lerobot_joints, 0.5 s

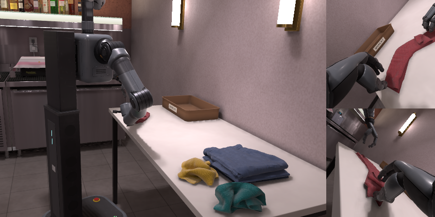R joints 3 51 -70 110 -76 -33 111, 367 -14 832, 46 31 -83, 70 45 55, 39, tips 17 19 124, 26 75 125, 6 75 125, -15 74 121. L joints 17 85 -46 121 71 -26 -1, 499 268 909, 6 -6 -100, -73 68 -8, 28, tips 17 -25 124, 26 -69 125, 6 -69 124, -15 -69 121. Torso joints 725. Base. Camera -701 -1486 1367, 64 73 -25, 76 -65 4
{"right_j1.pos": 2.8, "right_j2.pos": 50.7, "right_j3.pos": -70.4, "right_j4.pos": 109.6, "right_j5.pos": -75.9, "right_j6.pos": -33.2, "right_j7.pos": 110.9, "right_grip.pos": 41, "right_thumb_x.pos": 16.9, "right_thumb_y.pos": 19.1, "right_thumb_z.pos": 123.7, "right_index_x.pos": 26.1, "right_index_y.pos": 74.8, "right_index_z.pos": 124.7, "right_middle_x.pos": 5.6, "right_middle_y.pos": 75.1, "right_middle_z.pos": 124.7, "right_ring_x.pos": -15.0, "right_ring_y.pos": 73.8, "right_ring_z.pos": 121.1, "left_j1.pos": 16.8, "left_j2.pos": 85.3, "left_j3.pos": -45.5, "left_j4.pos": 121.4, "left_j5.pos": 70.7, "left_j6.pos": -25.5, "left_j7.pos": -0.9, "left_grip.pos": 29, "left_thumb_x.pos": 16.8, "left_thumb_y.pos": -24.7, "left_thumb_z.pos": 123.5, "left_index_x.pos": 25.5, "left_index_y.pos": -68.9, "left_index_z.pos": 124.6, "left_middle_x.pos": 5.6, "left_middle_y.pos": -68.9, "left_middle_z.pos": 124.5, "left_ring_x.pos": -14.6, "left_ring_y.pos": -69.2, "left_ring_z.pos": 120.9, "t1.pos": 724.7, "forward.pos": 0.0, "left.pos": 0.0, "turn_left.pos": 0.0}

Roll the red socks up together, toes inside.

{"right_j1.pos": 9.2, "right_j2.pos": 51.1, "right_j3.pos": -76.3, "right_j4.pos": 116.8, "right_j5.pos": -42.6, "right_j6.pos": -39.5, "right_j7.pos": 84.3, "right_grip.pos": 24, "right_thumb_x.pos": 16.9, "right_thumb_y.pos": 26.8, "right_thumb_z.pos": 123.7, "right_index_x.pos": 25.6, "right_index_y.pos": 65.1, "right_index_z.pos": 124.7, "right_middle_x.pos": 5.6, "right_middle_y.pos": 65.7, "right_middle_z.pos": 124.7, "right_ring_x.pos": -14.7, "right_ring_y.pos": 65.6, "right_ring_z.pos": 121.1, "left_j1.pos": 16.8, "left_j2.pos": 85.2, "left_j3.pos": -45.6, "left_j4.pos": 121.3, "left_j5.pos": 70.6, "left_j6.pos": -25.5, "left_j7.pos": -0.9, "left_grip.pos": 29, "left_thumb_x.pos": 16.9, "left_thumb_y.pos": -24.9, "left_thumb_z.pos": 123.6, "left_index_x.pos": 25.1, "left_index_y.pos": -68.6, "left_index_z.pos": 125.0, "left_middle_x.pos": 5.6, "left_middle_y.pos": -68.7, "left_middle_z.pos": 124.6, "left_ring_x.pos": -14.2, "left_ring_y.pos": -68.9, "left_ring_z.pos": 120.9, "t1.pos": 725.3, "forward.pos": 0.0, "left.pos": 0.0, "turn_left.pos": 0.0}
